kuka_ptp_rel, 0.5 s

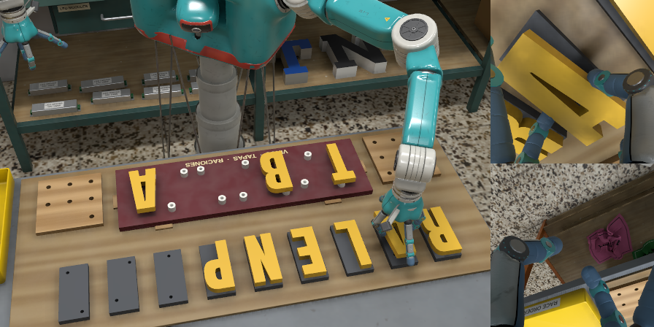R joints 76 77 -64 116 99 -89 -2, 412 -306 182, 2 2 -100, 53 85 3, 30, tips 0 -21 123, 96 0 108, 0 22 123, -96 0 108. L joints 50 90 -70 66 -76 71 -66, 398 671 52, -1 1 -100, 61 -79 -1, 45, tips 0 27 122, 88 0 115, 0 -32 123, -86 0 117. Torso joints 471. Base. Camera 1268 744 1115, -61 -31 -73, -46 89 0

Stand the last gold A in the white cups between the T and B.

R: PTP_REL {A1 0.04, A2 -0.10, A3 -0.02, A4 -0.08, A5 -0.02, A6 -0.04, A7 0.02}
R: GRIP(30.2)
L: PTP_REL {A1 0.97, A2 9.88, A3 1.97, A4 22.85, A5 -1.49, A6 0.34, A7 14.90}
L: GRIP(30.4)
L: SET_index({index_x -2.6, index_y 0.0, index_z 1.0})
L: SET_ring({ring_x 9.0, ring_y 0.0, ring_z 4.5})
